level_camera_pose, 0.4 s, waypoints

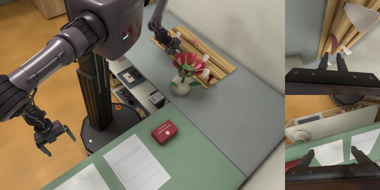R -293 923 367, 36 91 -22, 82 -19 54, 110. L 344 969 1056, 76 63 -14, 53 -49 70, 24. Base. Camera 1822, 6 81 59, 100 -8 0
R427731342536591478582481554110 L586742514576563486553451570024 B500500500

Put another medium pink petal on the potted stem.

L593748512576563486553451570024
